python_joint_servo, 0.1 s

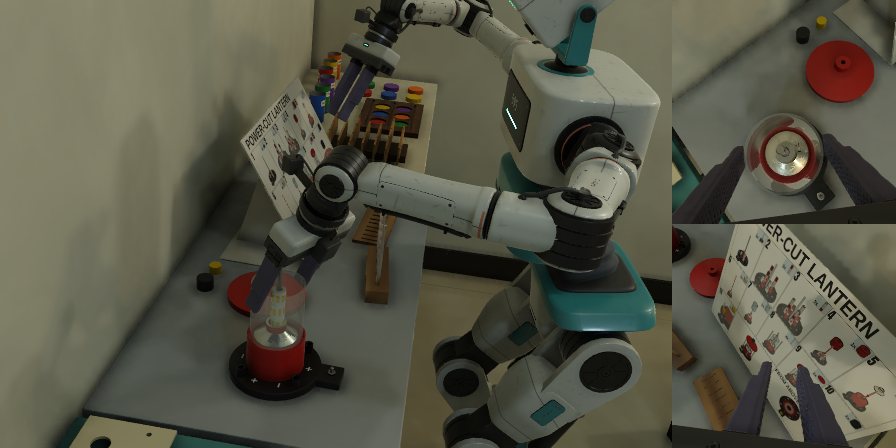R joints 113 70 -94 121 -83 69 16, 470 -221 241, 43 32 -85, 60 -80 0, 30. L joints 107 69 -104 91 -76 69 -21, 542 365 161, 31 -27 -91, -65 -76 0, 93. Torso joints 289. Base. Camera 475 1348 819, -1 -88 -48, -100 -3 7
right.servo_j([1.967, 1.220, -1.645, 2.115, -1.449, 1.211, 0.283])
right.gripper.move(0.030)
left.servo_j([1.862, 1.206, -1.812, 1.587, -1.321, 1.204, -0.359])
left.gripper.move(0.093)
torso.move(0.289)
base.move(0.000, 0.000, 0.000)

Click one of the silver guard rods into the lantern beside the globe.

right.servo_j([1.967, 1.221, -1.645, 2.116, -1.449, 1.211, 0.283])
left.servo_j([1.882, 1.217, -1.798, 1.589, -1.316, 1.237, -0.362])
left.gripper.move(0.099)
